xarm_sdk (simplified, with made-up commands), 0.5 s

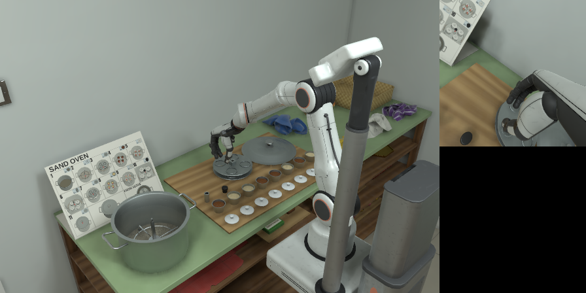R 687 -48 136, 0 0 -100, 100 0 0, 36, tips 21 38 177, 34 95 178, 9 95 178, -14 57 94, -30 56 85. Base. Camera -504 925 1110, 67 -54 -51, -64 -77 -2
arm.set_servo_cartesian([686.8, -47.7, 135.8, -179.9, 0.0, 90.0])
arm.set_gripper_position(226)
arm.move_thumb(21.4, 37.5, 176.6)
arm.move_index(33.6, 95.1, 177.9)
arm.move_middle(9.2, 95.0, 177.6)
arm.move_ring(-13.9, 57.0, 94.1)
arm.move_little(-30.3, 55.7, 84.6)
base.move(0.0, 0.0, 0.0)

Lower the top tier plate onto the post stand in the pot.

arm.set_servo_cartesian([718.8, -138.6, 103.8, -180.3, 0.3, 89.8])
arm.set_gripper_position(225)
arm.move_thumb(21.3, 37.3, 176.2)
arm.move_index(33.6, 95.1, 177.8)
arm.move_middle(9.1, 95.3, 177.5)
arm.move_ring(-14.4, 56.9, 93.4)
arm.move_little(-29.6, 55.5, 84.0)
base.move(-0.2, 0.0, 0.0)
